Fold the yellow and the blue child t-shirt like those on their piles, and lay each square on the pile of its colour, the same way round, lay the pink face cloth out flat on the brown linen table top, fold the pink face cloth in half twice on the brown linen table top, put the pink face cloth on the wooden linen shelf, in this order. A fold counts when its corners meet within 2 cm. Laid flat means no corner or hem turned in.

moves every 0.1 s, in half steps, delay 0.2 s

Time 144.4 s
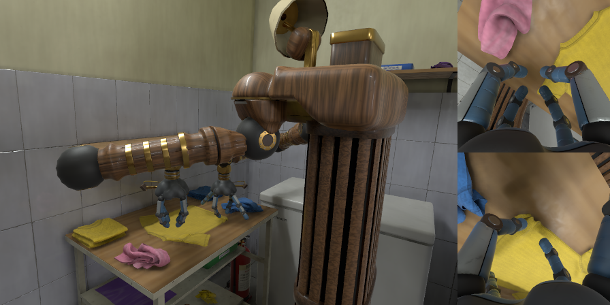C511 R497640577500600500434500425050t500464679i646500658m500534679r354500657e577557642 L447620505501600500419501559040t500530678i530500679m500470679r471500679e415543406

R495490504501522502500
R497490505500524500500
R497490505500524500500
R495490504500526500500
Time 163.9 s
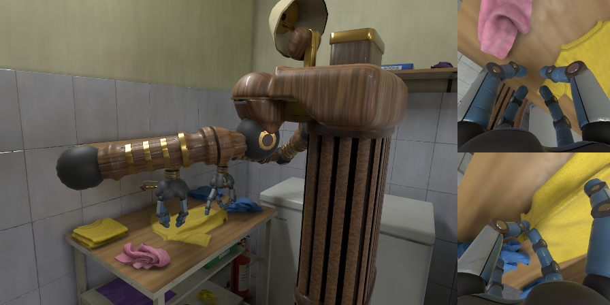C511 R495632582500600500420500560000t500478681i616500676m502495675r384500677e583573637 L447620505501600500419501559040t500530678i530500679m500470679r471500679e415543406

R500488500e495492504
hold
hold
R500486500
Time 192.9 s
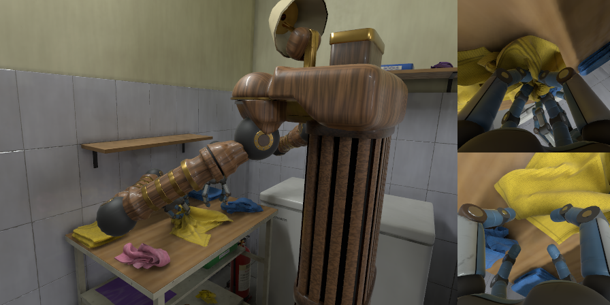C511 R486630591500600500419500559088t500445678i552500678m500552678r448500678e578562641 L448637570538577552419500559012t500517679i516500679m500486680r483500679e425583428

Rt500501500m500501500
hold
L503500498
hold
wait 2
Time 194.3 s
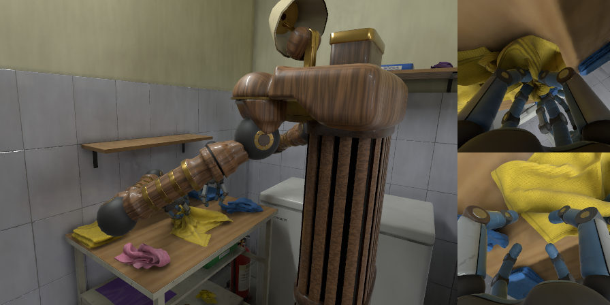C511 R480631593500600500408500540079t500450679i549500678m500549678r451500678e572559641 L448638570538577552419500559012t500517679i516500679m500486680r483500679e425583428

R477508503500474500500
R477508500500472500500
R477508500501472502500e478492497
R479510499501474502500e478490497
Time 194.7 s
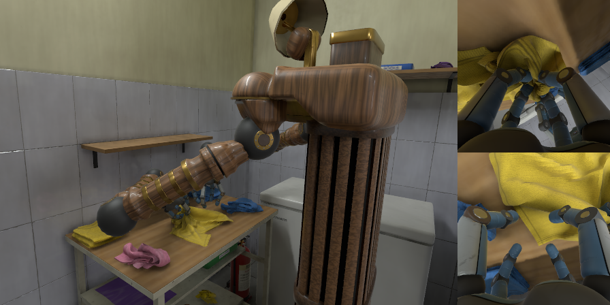C511 R475633594501600500402501520082t500449679i550500679m500551678r449500679e567558640 L448638570538577552419500559012t500517679i516500679m500486680r483500679e425583428

R480514501500474500500
R480516501498476501500
R482526499498478501500
R485534497501480502500
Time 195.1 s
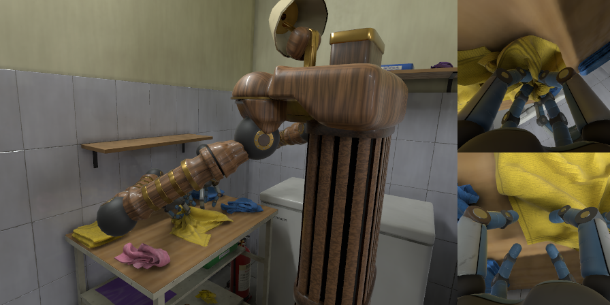C511 R470636594501600500400501500082t500449679i550500679m500551678r449500679e563556639 L448638570538577552419500559012t500517679i516500679m500486680r483500679e425583428

R488536497501482502500
R490532497500486500500
R494518499500492500500
hold
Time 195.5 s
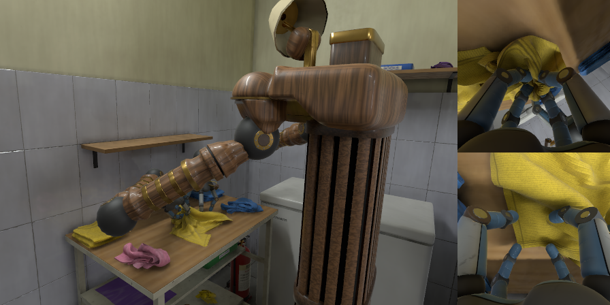C511 R466644594501600500401501486082t500449679i550500679m500551678r449500679e560559637 L448638570538577552419500559012t500517679i516500679m500486680r483500679e425583428

R502498499501500502500
hold
hold
R502504499
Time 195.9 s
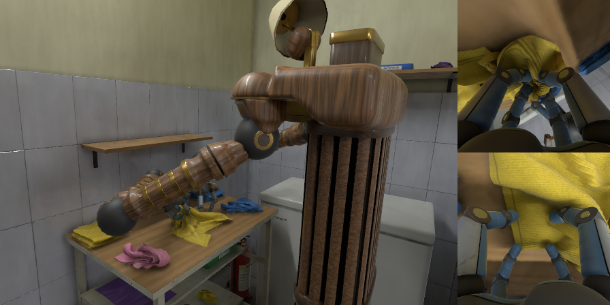C511 R466645593501600500401501485082t500449679i550500679m500551678r449500679e559560637 L448638570538577552419500559012t500517679i516500679m500486680r483500679e425583428

R502510499
R502512499
R503510500
R503510500
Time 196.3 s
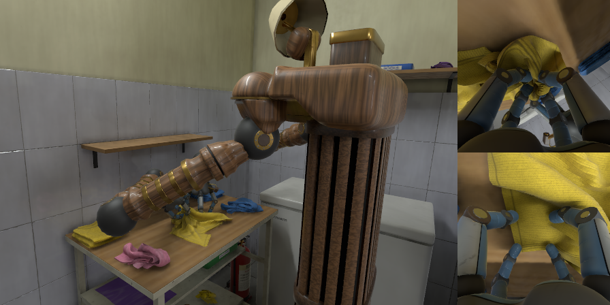C511 R466647593501600500401501485082t500449679i550500679m500551678r449500679e559561637 L448638570538577552419500559012t500517679i516500679m500486680r483500679e425583428

R502510499
R502510499
R502506499
Rm500500501
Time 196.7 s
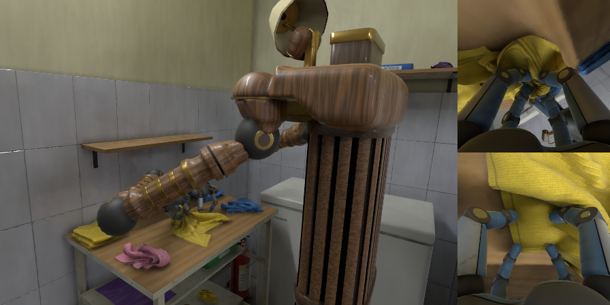C511 R466648594500600500401500485082t500449679i551500678m500551678r449500679e559562637 L448638569538577552419500559012t500517679i516500679m500486680r483500679e425583428

R502504499
hold
Ri501500501m500501501
R503502498
hold
Rt500500499
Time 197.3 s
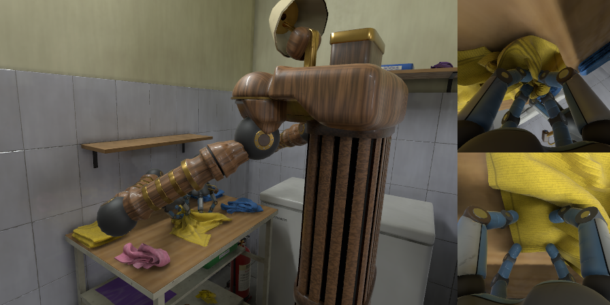C511 R466647593500600500401500485081t500449679i550500679m500550679r449500679e560562637 L448638570538577552419500559012t500517679i516500679m500486680r483500679e425583429

hold
Rm501501500
hold
Rt500501500i498500500m501497500r503500500
Rt500503501i495500500m500495500r505500500
R502504499
Rt500504500i495500500m500495500r505500500
Rt500505500i495500500m500495500r505500500
Rt500505500i495500500m500495500r505500500
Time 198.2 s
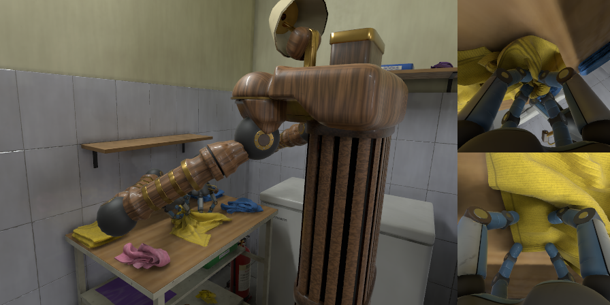C511 R466647593500600500401500485075t500452679i547500679m500546679r453500679e560562637 L448638570538577552419500559012t500517679i516500679m500486680r483500679e425583428

Rt500505500i495500500m500495500r504500500
Rt500505500i496500500m500495500r504500500
Rt500505500i496500500m500496500r504500500
Rt500505500i496500500m500496500r504500500
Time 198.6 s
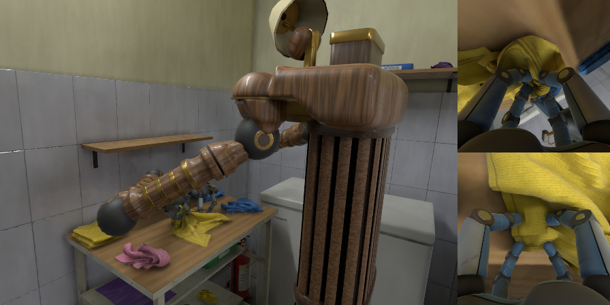C511 R466647593500600500401500485064t500458679i541500679m500541679r458500679e559562637 L448638570538577552419500559012t500517679i516500679m500486680r483500679e425583428

Rt500505500i496500500m500496500r504500500
Rt500505500i496500500m500496500r504500500
Rt500505500i496500500m500496500r504500500
Rt500505500i496500500m500496500r504500500
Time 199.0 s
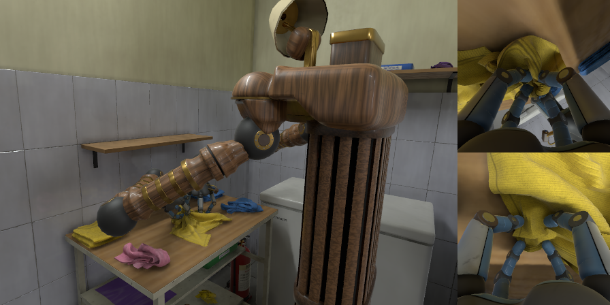C511 R466648593500600500401500485053t500464679i537500678m500536678r463500678e559562637 L448638570538577552419500559012t500517679i516500679m500486680r483500679e425583428

Rt500505500i496500500m500496500r504500500
Rt500504500i496500500m500496500r504500500
Rt500504500i496500500m500496500r504500500
Rt500504500i496500500m500496500
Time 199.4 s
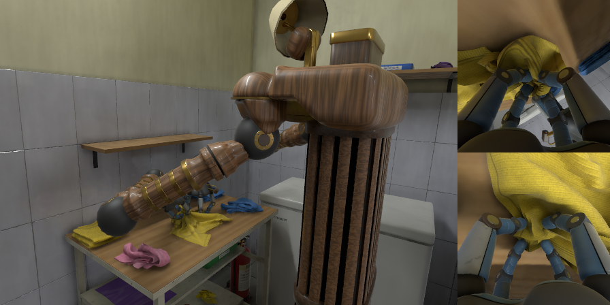C511 R466648593500600500401500485042t500470679i533500678m500532678r467500678e559562637 L448638570538577552419500559012t500517679i516500679m500486680r483500679e425583429

Rt500504500i496500500m500496500r504500500
R503504500t500504500i496500500m500496500
Rt500504500i496500500m500496500r504500500
Rt500504501i496500501m500496501r503500501
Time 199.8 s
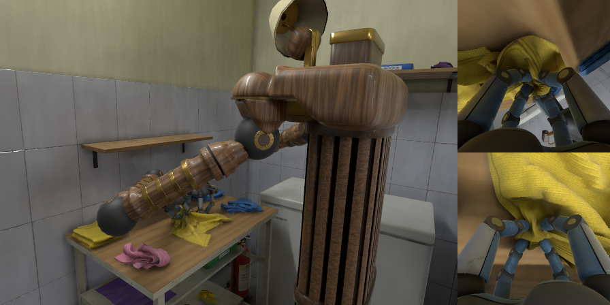C511 R466648593500600500401500485032t500476678i528500678m500527678r472500678e559562637 L448638570538577552419500559012t500517679i516500679m500486680r483500679e425583429

Rt500504501i496499501m500496501r503500501
Rt500504500i496499500m500496500r504500500
Rt500506500i494499500m500494500r505500500
R502504499t500506500i494500500m500494500r505500500
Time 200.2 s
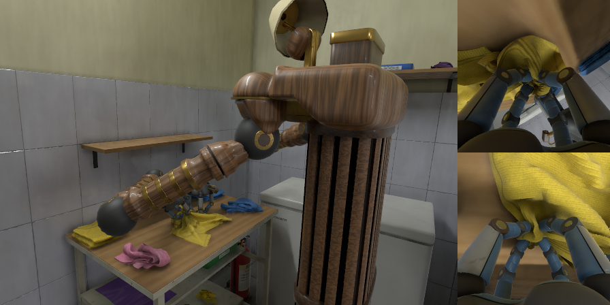C511 R466647594500600500401500485023t500480679i524500679m500523679r475500679e560562637 L448638570538577552419500559012t500517679i516500679m500486680r483500679e425583429

Rt500505500m500495500r505500500
Rt500506500i494500500m500494500r506500500
R504504499t500506499i493500499m500494499r506500499
Rt500506499m500493499r506500499
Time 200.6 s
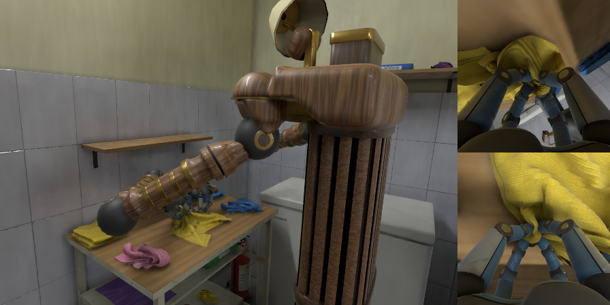C511 R466647593500600500401500485013t500486680i520500680m500518680r480500679e559562637 L448638570538577552419500559012t500517679i516500679m500486680r483500679e425583429

Rt500504499i498499499m500492499r507500499
R503504500t500502499m500497499r507499499
Rt500506497i492499496m500493496r507499496
Rt500510495i486499494m500488493r511499493
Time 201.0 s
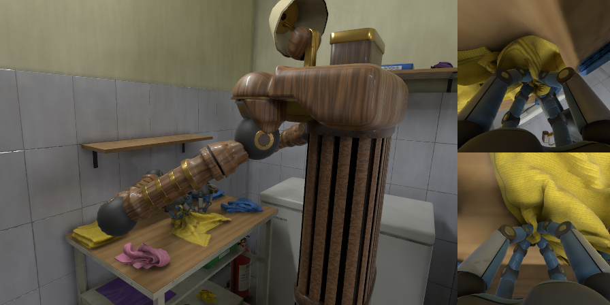C511 R466647593500600500401500485008t500488681i519501680m500515681r482501681e560561637 L448638570538577552419500559012t500517679i516500679m500486680r483500679e425583429

Rt500512494i484500492m500486492r513499492
Ri485499493 L502498499
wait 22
R504492499498500501500 L505488496498500501500
R506480498497500502500 L506478495
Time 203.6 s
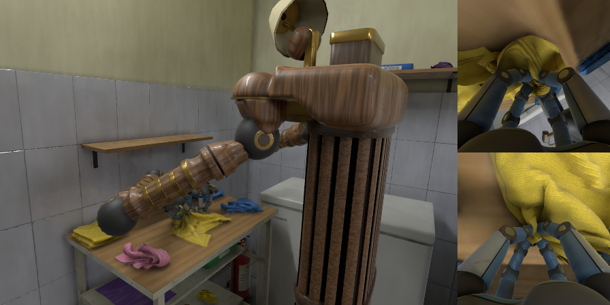C511 R466647593500600500401500485006t500489680i517501680m500515680r483502680e560562637 L448638570538577552419500559012t500517679i516500679m500486680r483500679e425583429

R509470498497500502500 L511472494497500502500
R512464496495500504500 L512470493494500502500
R512462496495500504500 L514466492494502502500
R515460496495500504500 L514466489495502504500
